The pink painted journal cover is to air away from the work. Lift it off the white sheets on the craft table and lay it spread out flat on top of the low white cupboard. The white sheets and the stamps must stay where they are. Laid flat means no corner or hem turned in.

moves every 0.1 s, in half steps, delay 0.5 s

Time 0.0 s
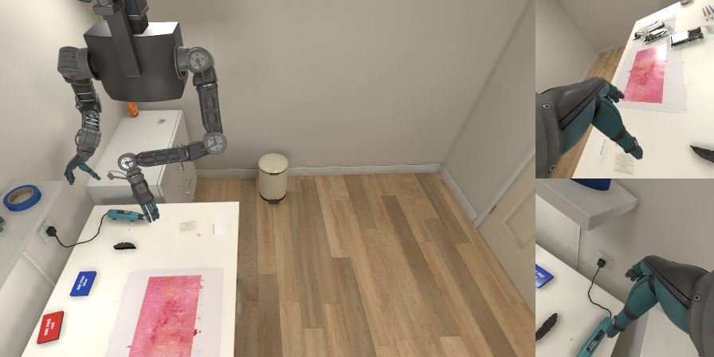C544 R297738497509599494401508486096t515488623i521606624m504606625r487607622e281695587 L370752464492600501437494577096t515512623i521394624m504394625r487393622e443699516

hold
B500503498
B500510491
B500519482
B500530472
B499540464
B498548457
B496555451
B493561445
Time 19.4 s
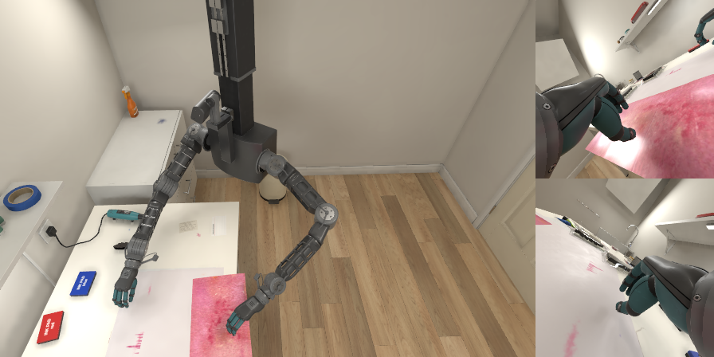C544 R357811392492587451486450415021t515528624i521564625m504564625r488565622e370778526 L471809368454579459557561554041t515482625i521426625m504425626r488425622e564759464

R499478504 L517530507486526519500
R499478504 L499540502486526517500
R499480504 L490542499488524513500
R499484504 L492536500488520511500
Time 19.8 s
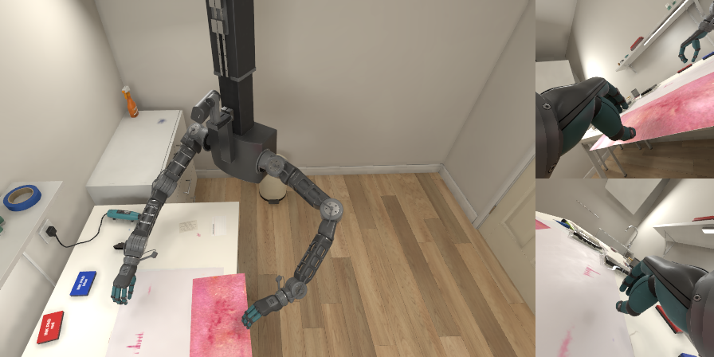C544 R358806393492587451486450415020t515529624i521564625m504564625r488565622e368778528 L485809374437567460556574537040t515481625i521426625m504425626r488425622e570756468

R499488502 L494526498491514510500
R499490502 L496520499496510507500
L496510499497506503500
hold
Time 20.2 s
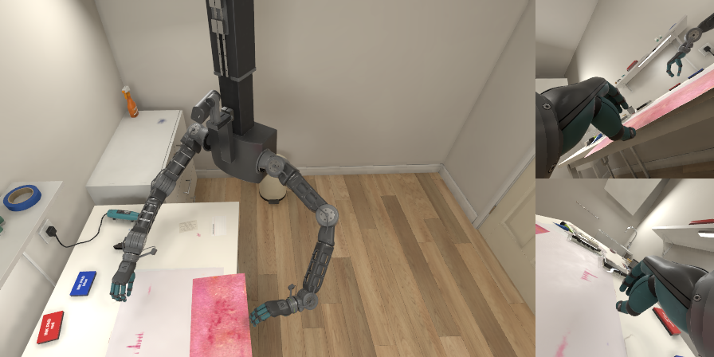C544 R358802394492587451486450415020t515529624i521564625m504564625r488565622e366778528 L490815376422553466550585518040t515481625i521426625m504425626r488425622e564764465

hold
hold
hold
L489500495
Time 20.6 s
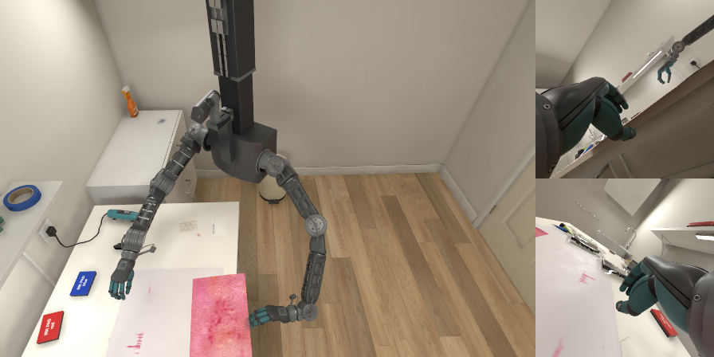C544 R357799394492587451486450415020t515529624i521564625m504564625r488565622e365778529 L488820376415546473545589507040t515481625i521426625m504425626r488425622e553773461

L476500490
R500500500 L464500487502500501500
L462500486
L470502489
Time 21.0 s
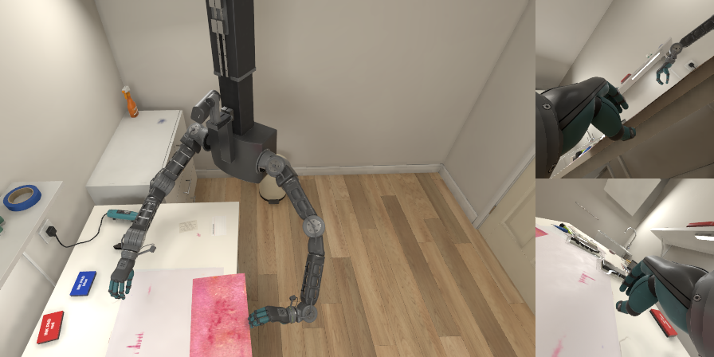C544 R357799394492587451486450415020t515529624i521564625m504564625r488565622e365778529 L488821376415545473545589506040t515481625i521426625m504425626r488425622e551774461

L478500491
L487500494
hold
hold
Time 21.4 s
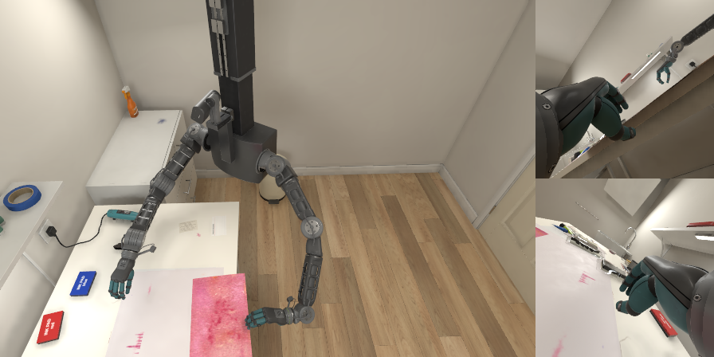C544 R357799394492587451486450415020t515529624i521564625m504564625r488565622e365778529 L484821374415545473545589506040t515481625i521426625m504425626r488425622e549775459

Lt500494500i500504501m500506500r500505500
hold
Lt500494499i500504500r500505500
Lt500494500i500507500m500506500r500505500
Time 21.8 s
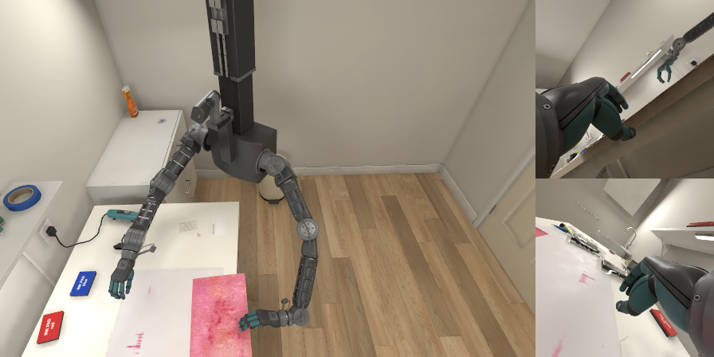C544 R357799394492587451486450415020t515529624i521564625m504564625r488565622e365778529 L479821372415545474545589507040t515481625i521426625m504425626r488425622e545776458

Lt500495500i500507500m500506500r500505500
Li500506500m500506500r500505500
Lt500495500i500507500m500506500r500505500
Lt500495500i500507500m500506500r500505500
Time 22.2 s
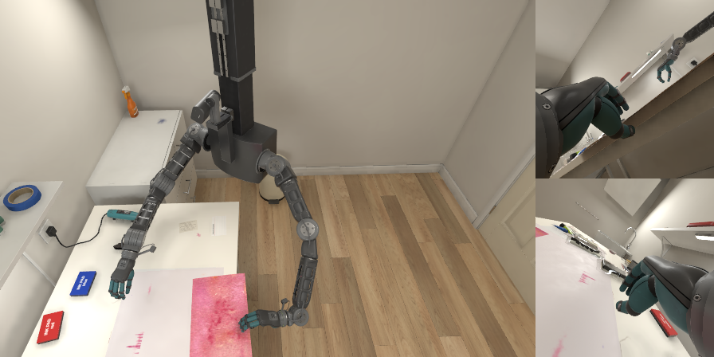C544 R357799394492587451486450415020t515529624i521564625m504564625r488565622e365778529 L479821372415545473545589507031t515476625i521429626m504431626r488429622e545776458

Lt500495500i500506500m500506500r500505500
Lt500495500i500507500m500506500r500505500
Lt500494500i500507500m500506500r500505500
Lt500494499i500507499m500506499r500505500
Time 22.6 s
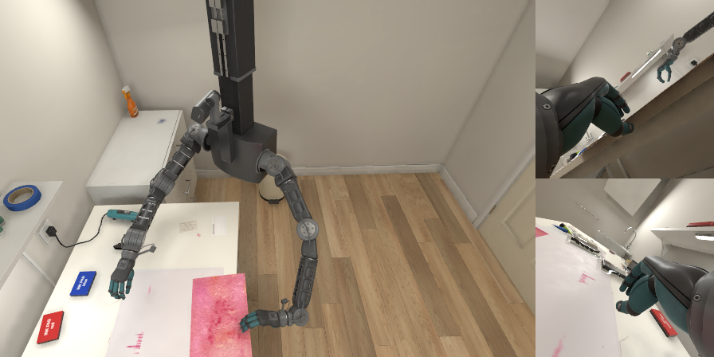C544 R357799394492587451486450415020t515529624i521564625m504564625r488565622e365778529 L479821372415545474545589507019t515471625i521436626m504437626r488435622e545776458

Lt500494500i500508498m500506500r500505500
Lt500494500m500506500r500505500
Lt500497499i500504499m500502499r500508500
Lt500490497i499508498m500504498
